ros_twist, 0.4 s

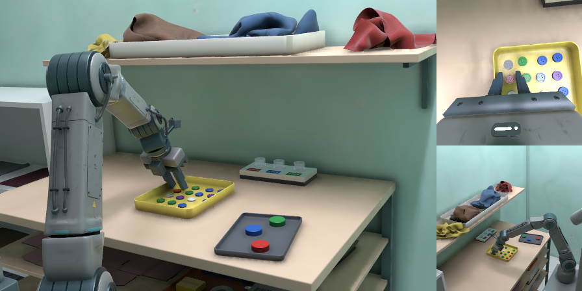R 609 182 25, 49 -1 -87, -1 -100 0, 27. Base. Camera -459 -610 451, 83 51 -24, 51 -86 -6

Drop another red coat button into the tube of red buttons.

twist: {linear: {x: 0.000, y: 0.000, z: -0.008}, angular: {x: 0.00, y: 0.00, z: 0.00}}
gripper: {position: 0.027}
cmd_vel: {linear: {x: 0.000, y: 0.000}, angular: {z: 0.000}}
